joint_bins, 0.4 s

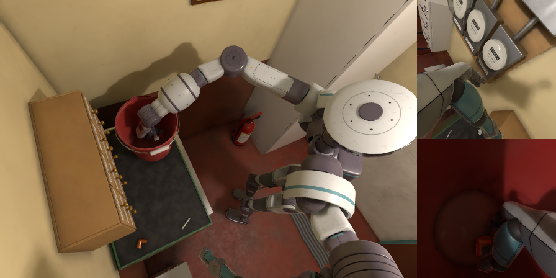R joints 106 9 -118 69 -88 65 -151, 764 41 29, -33 -38 -86, 80 38 -47, 24, tips 24 27 133, 25 89 136, 9 54 92. L joints 55 126 3 113 98 -93 144, 363 575 738, 87 -5 -49, 20 -88 44, 119, tips 21 14 152, 30 -130 154, 6 -130 154. Torso joints 554. Camera 437 516 1202, 3 -44 -90, -93 -33 13

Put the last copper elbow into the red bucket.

136 138 139 141 135 128 130 53 128 128 128 128 128 128 128 128 128 130 128 127 129 128 127 128 255 128 128 128 128 128 128 128 128 128 128
